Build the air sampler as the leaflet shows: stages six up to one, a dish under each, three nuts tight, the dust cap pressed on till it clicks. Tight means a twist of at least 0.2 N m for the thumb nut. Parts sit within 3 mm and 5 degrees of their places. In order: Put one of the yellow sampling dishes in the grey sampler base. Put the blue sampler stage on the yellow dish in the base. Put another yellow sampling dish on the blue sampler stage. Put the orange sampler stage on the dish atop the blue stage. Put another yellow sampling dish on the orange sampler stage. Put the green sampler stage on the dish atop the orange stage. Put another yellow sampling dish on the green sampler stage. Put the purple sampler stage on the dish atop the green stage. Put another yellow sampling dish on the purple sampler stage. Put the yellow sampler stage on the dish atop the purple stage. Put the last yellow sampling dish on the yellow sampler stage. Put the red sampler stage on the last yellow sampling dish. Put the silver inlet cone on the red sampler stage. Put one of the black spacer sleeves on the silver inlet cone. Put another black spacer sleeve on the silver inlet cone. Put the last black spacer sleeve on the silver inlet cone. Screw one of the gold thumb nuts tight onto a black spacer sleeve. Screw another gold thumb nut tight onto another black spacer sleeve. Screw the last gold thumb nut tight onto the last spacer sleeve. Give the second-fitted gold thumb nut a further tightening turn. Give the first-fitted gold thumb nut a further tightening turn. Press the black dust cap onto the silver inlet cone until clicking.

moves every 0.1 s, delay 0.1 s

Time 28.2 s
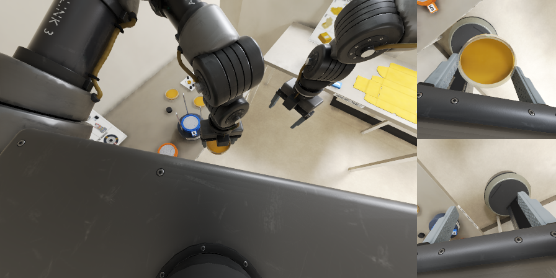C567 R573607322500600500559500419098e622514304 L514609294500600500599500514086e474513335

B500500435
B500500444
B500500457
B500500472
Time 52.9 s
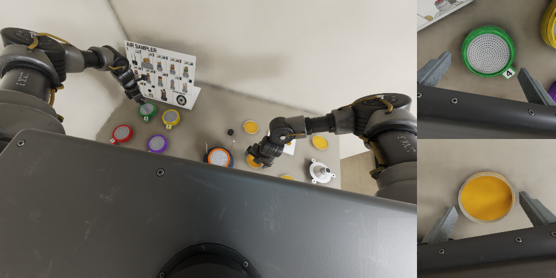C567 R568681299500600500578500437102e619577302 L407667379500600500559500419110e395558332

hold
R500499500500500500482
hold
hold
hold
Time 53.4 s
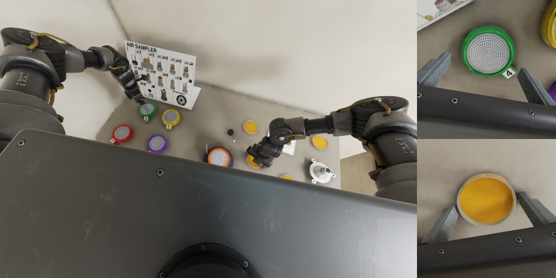C567 R568682299500600500578500437095e619578302 L407667379500600500559500419110e395558332

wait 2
R500500499500500500495
hold
R500498500
R500490500
R499479501500499500500
R496465501500495500500
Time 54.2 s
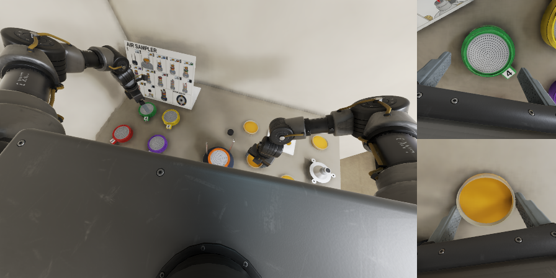C567 R568681299500600500578500437087e619577302 L407667379500600500559500419110e395558332

R492454502500490500500
R488447504500487500500e490459520
R485445506500486500500
R485445507499486499500
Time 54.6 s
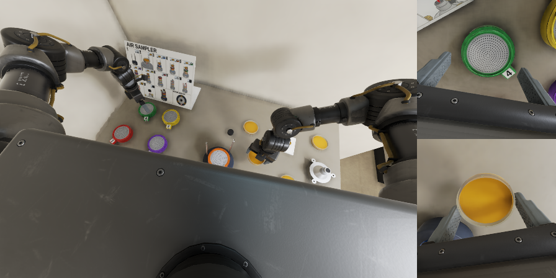C567 R565665300499600501584501446087e618566307 L407667379500600500559500419110e394558332

R485444507499486499500
R485444506499486500500
R485445505500486500500e485448509
R483444503500486500500
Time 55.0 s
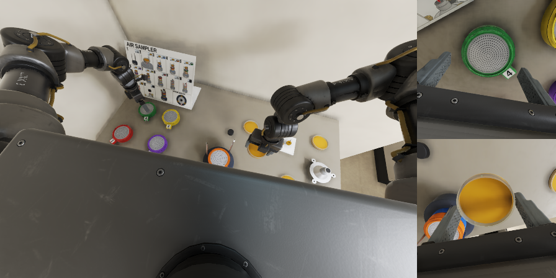C567 R559643302500600500593500463087e613547313 L407667379500600500559500419110e395558332

R480446500500486500500
R470453495499486500500
R462462491499486500500
R453476488499486500500
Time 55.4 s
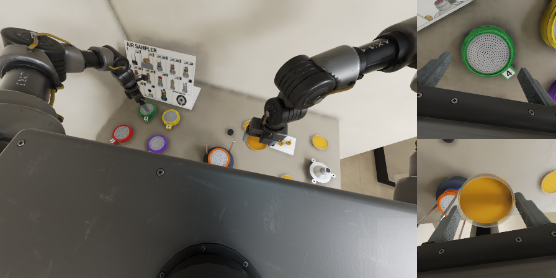C567 R551622302500600501598500481087e604528316 L407667379500600500559500419110e395558332

R447489487500486500500
R447500487500487500500e437498511
R451504488500488500500e441501507
R458505490500490501500
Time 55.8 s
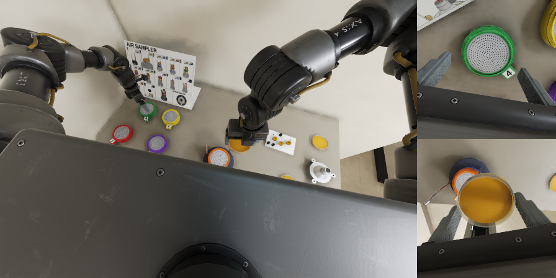C567 R534616298500600500600500498087e581522320 L407667379500600500559500419110e395558332

R467505491500492501500
R482503495
hold
R500500500
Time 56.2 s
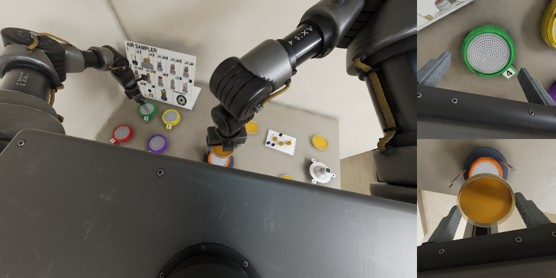C567 R519618294500600500599500511087e566524321 L407667379500600500559500419110e395558332

hold
hold
R500511500
R500523500
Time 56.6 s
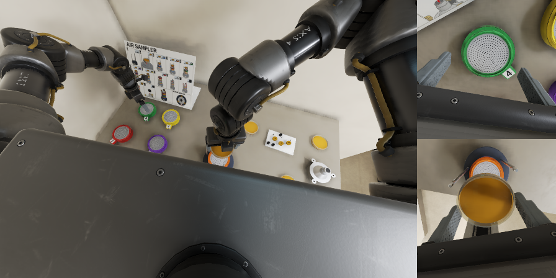C567 R518618294500600500599500511087e566524321 L407667379500600500559500419110e394558332

R501537501
R501545501
R501551500
R500551500
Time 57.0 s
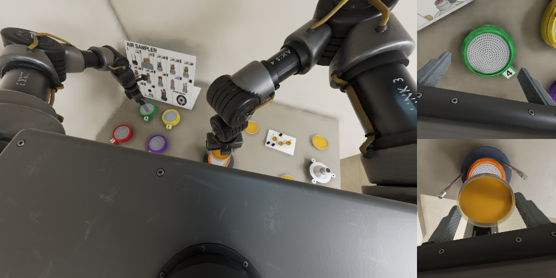C567 R518631294500600499599500511087e565536323 L407667379500600500559500419110e395558332

R500546499
R500540499e499533498
R500531500e498525497
R500524500e499517498
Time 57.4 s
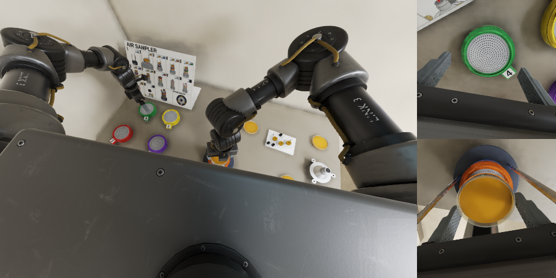C567 R518648294500600500599500511087e564553322 L407667379500600500559500419110e395558332

R500516500e500513498
R500510500
R501506500
R501505500
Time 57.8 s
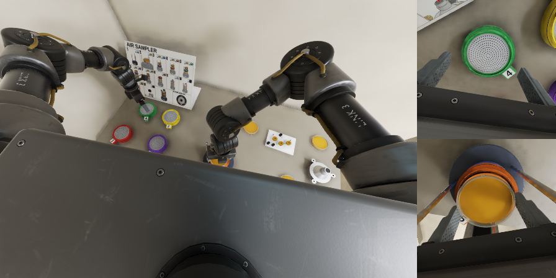C567 R518657294500600500599500511087e564559321 L407667379500600500559500419110e395558332

R500503500
hold
R500501500
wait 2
R500500500
hold
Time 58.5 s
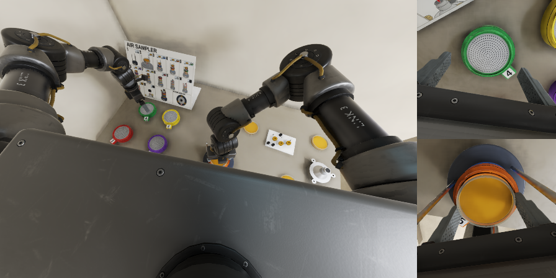C567 R518658294500600500599500511087e564560321 L407667379500600500559500419110e395558332

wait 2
R500500500500500500514 L501510499
R500500500500500500511 L501521497
L501529497500501500500
L500529498
L500525499
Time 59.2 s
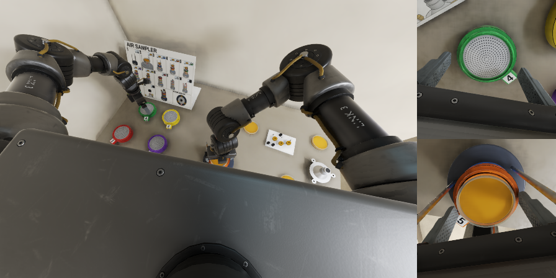C567 R518658294500600500599500511098e564560321 L407674378500600500559500419110e397563333

L500519500
L500511500
hold
L500500500
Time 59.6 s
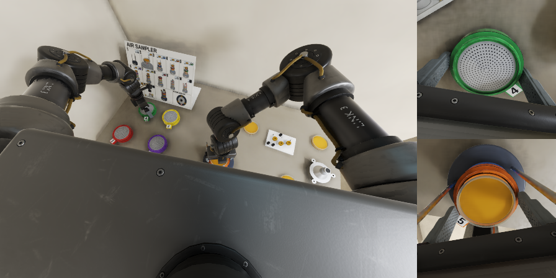C567 R518658294500600500599500511098e564560321 L407682378501600500558500419110e401569333

L500500500500500501460
L500500500500500501460
L500499500500500500460
L500500500500500500490
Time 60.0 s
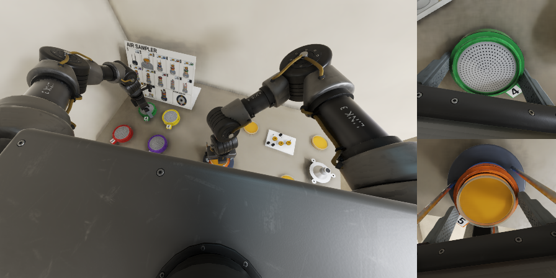C567 R518658294500600500599500511098e564560321 L407682378500600500558500419105e401570333

L500500500500500500490
L501499500500500500490
R500498499 L501498499
R500487499 L501489499
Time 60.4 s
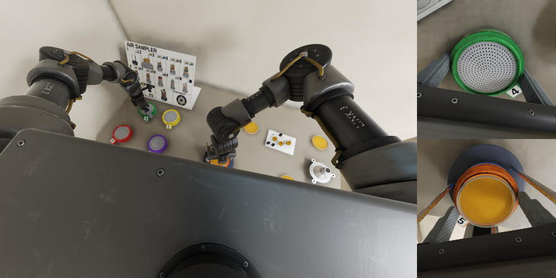C567 R518658294500600500599500511098e564560321 L407682378500600500558500419105e401570333

R500472500 L502478498500501500500
R500456500 L510466493500504500500
R500446499 L521460484500508500500
R501441499 L530460477500510500500
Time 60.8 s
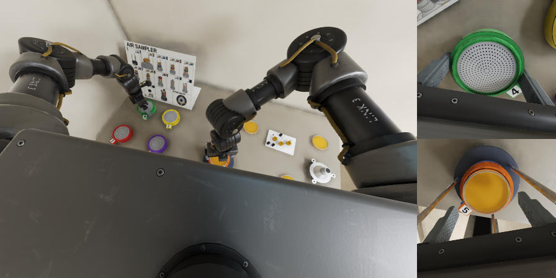C567 R518646294500600500599500511098e564552322 L410673376500600500555500417105e397563332

R502441500500500500504e503445498 L536463472499511500500
R505446508 L540467470499511500500
R510454518 L542469470499511500500
R519470533 L542471469499511500500
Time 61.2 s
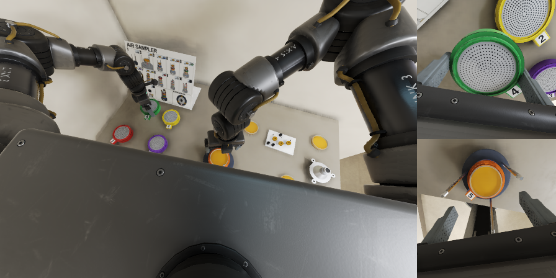C567 R519624296500600501599500511102e566531322 L424659366500600501542501409105e391552331

R526486545 L543472469499512500500e508482506
R532502550 L543472469499512500500e513483509
R534513549 L543471468499511500500e518482510
R534525543 L542471468499511500500
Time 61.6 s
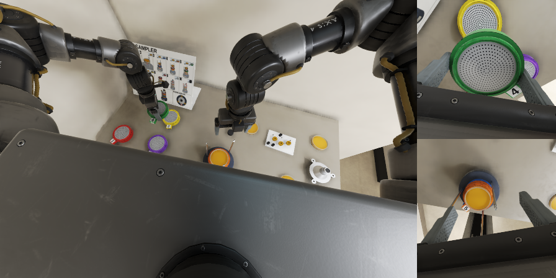C567 R529619313500600500599500511102e582524321 L441648354500600501527501404105e393545333

R533533537 L542469469499511500500
R532542530 L541470469499511500500
R532545526 L542469469500511500500
R533547525e519529497 L542470469499512500500
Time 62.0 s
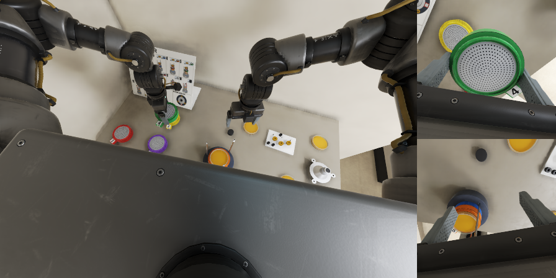C567 R541632327500600499599500511102e594534320 L457636342500600500513500401105e402538338

R533546525 L542470469499512500500
R534544527 L542471468499511500500
R533543527 L542473468500511500500e551476508
R532542526 L543475466500511500500e555476506
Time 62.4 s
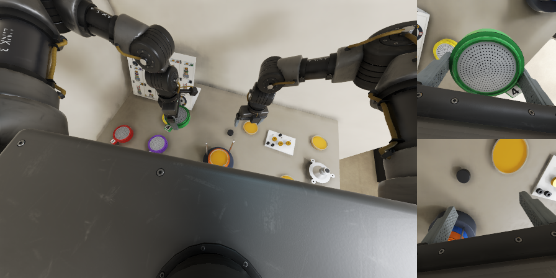C567 R554651338500600499599500511102e600546318 L473625330500600500497500400105e418531343

R529540523 L544478466499511500500e556478503
R525534520 L545482464499512500500e561484500
R519527516 L545488463499512500500e563488497
R510516509 L546494462500511500500e566492494
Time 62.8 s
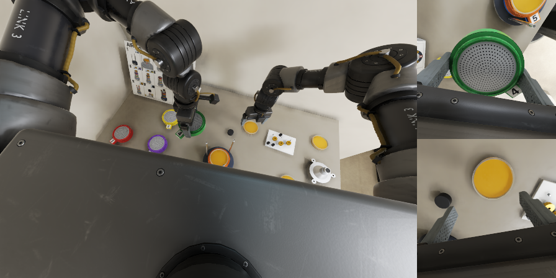C567 R565665347500600499599500511102e602556317 L491616316500600500481500402105e440522345

R503506504 L546498462500511500500
L544502463500511500500
L540505466500510499500
L533506472500508499500
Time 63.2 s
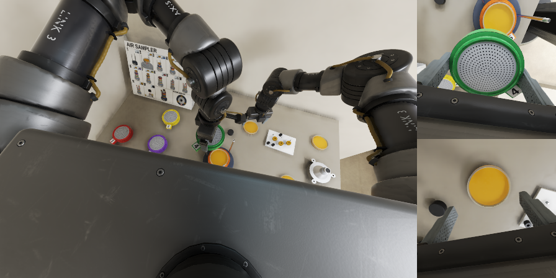C567 R567668348500600500599500511102e602559316 L506616304499600500468500405105e467520341

L526505478499506499500
L515502487
hold
hold
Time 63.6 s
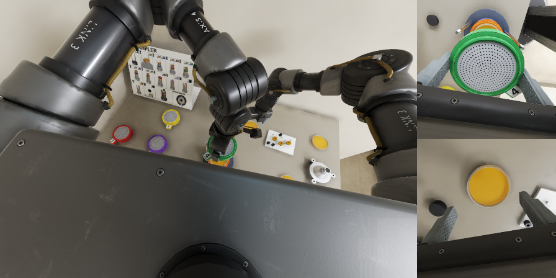C567 R567668348500600500599500511102e602559316 L517618295500600500460500408105e481523337

hold
hold
L500511499
L500523499
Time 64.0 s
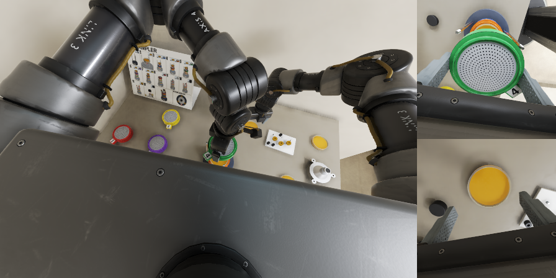C567 R567668348500600500599500511102e602559316 L518618295500600500460500408105e481523337

L500537499
L500545500
L499551500501501500500e509542499
L499550500
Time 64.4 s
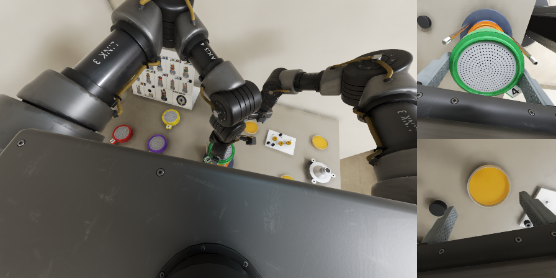C567 R567668348500600500599500511102e602559316 L518633295500600499460499408105e484535337

L500545500
L500540500
L500531500
L500523500
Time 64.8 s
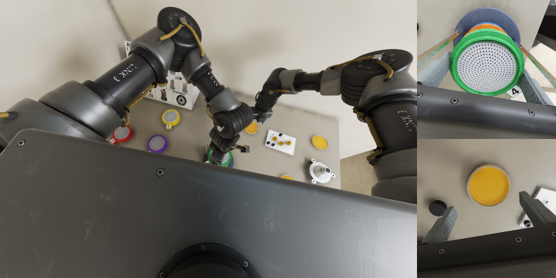C567 R567667348500600500599500511102e602559316 L518651295500600500460500408105e485551337

L500515499
L499510499
L500506499
L500505500
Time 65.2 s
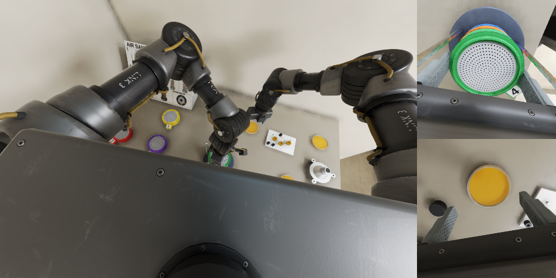C567 R567667348500600500599500511102e602559316 L517657295500600500460500409105e485557336

L500503500
hold
hold
L500500500
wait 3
R502510501 L500500500500500500514
R504521501
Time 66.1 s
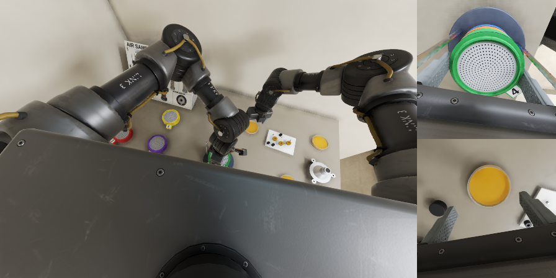C567 R567668348500600500599500511102e602559316 L518658295500600500460500408105e485558336

R504529501
R503529502
R501526501
R500520500
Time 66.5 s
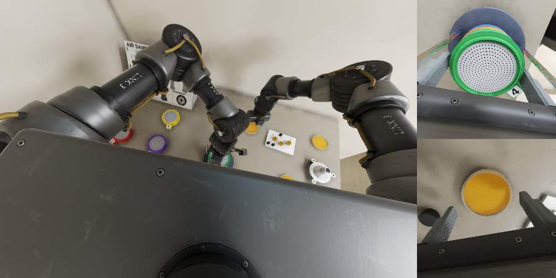C567 R568677349500600500599500511102e599566316 L518658295500600500460500408110e485558336

R500511500
hold
hold
R500500499500500500481
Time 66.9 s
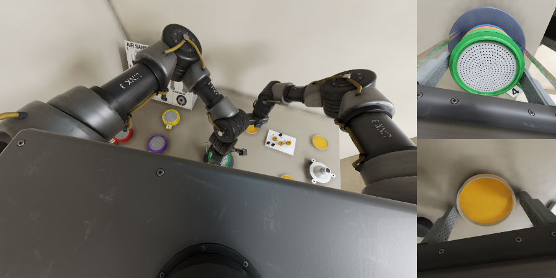C567 R568683349500600500599500511102e597570315 L518658295500600500460500408110e485558336

hold
hold
hold
hold
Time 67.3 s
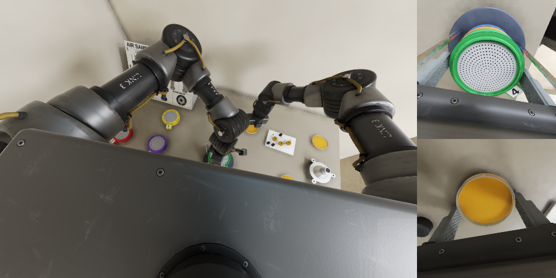C567 R568683349500600500599500511085e597570315 L518658295500600500460500408110e485558336

hold
R500498500 L500498500
R499489500 L500487500
R498478499 L500474500
R495465494e516479500 L500459500
R491456488e518475500 L499448499
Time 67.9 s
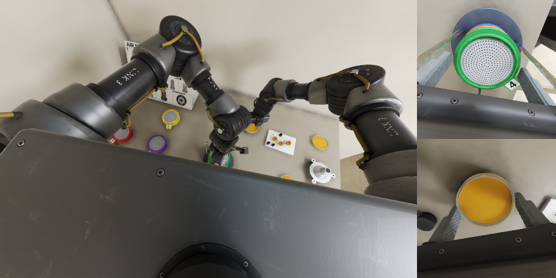C567 R568677349500600500599500511085e599567315 L518651295500600500460500408110e485554336

R486451482 L500442499
R481451477 L499442500
R479451474 L493447502500499501500
R478452473 L483457506500498501500
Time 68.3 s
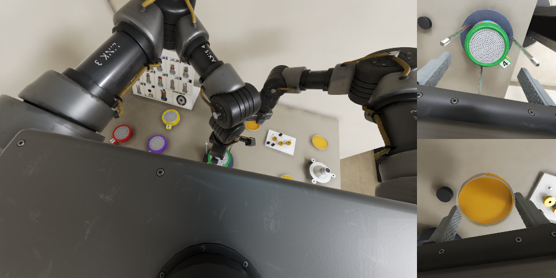C567 R562659341500600501599500511085e605556315 L517629295500600500460501408110e484536337

R478452474 L468479513499496500500
R478452474 L456500520499494500500
R477453475e490460504 L450517524499493500500e448513518
R476453475 L451524526500493500500
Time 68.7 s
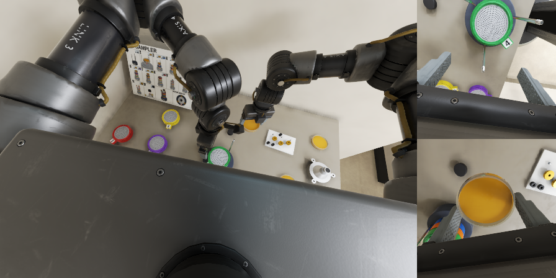C567 R554640331500600501599500511085e607545316 L504623300500600500465500406110e471527342

R475453473 L454530524500493500500
R474457470 L457534520500493501500
R470463467e473466504 L456536516500493501500
R465470465e464469505 L453534514501493500500
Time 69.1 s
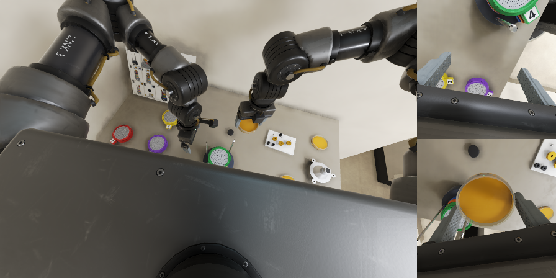C567 R545622320500600501599500511085e601530317 L487635309500600499475499403110e450537347

R460481462e457480507 L450531512501493500500
R457491460e451491508 L448529511500492500500
R459500461 L448527510500493500500
R463505464 L448527510500493500500
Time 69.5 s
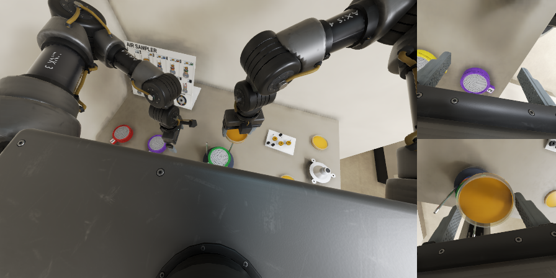C567 R530615305500600501599500511085e586521319 L467647314500600499484499401110e426549345

R470507469 L450529511501493500500
R477506475 L451531512501492500500e439514472
R486504485 L453530512500493500500e447512470
L456526511500494500500e453509470
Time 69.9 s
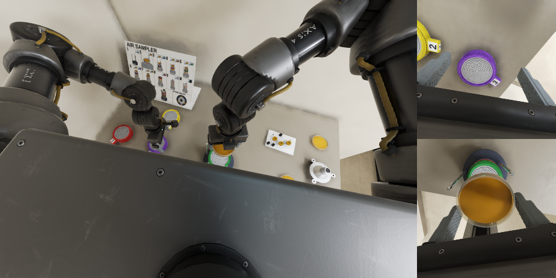C567 R519618294500600500599500511085e568523321 L447659318500600500494500400110e400557335

L463521509500495500500e459513469
L471516507501496500500e468512473
L483510504
hold
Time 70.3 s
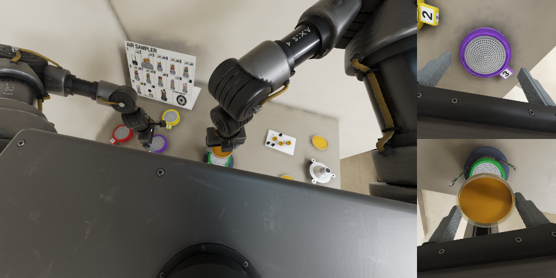C567 R518618293500600500599500511085e566524321 L433667321500600500501500400110e384561324

hold
hold
hold
hold
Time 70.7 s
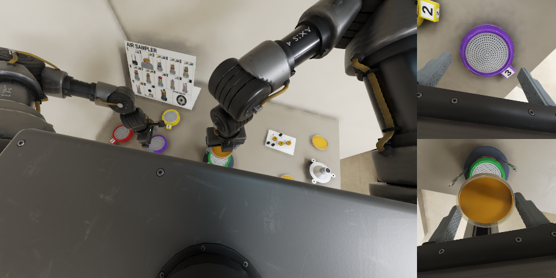C567 R518618293500600500599500511085e566524321 L432667321500600500501500400110e382562322

R500512500
R501526501
R501541501
R501549501
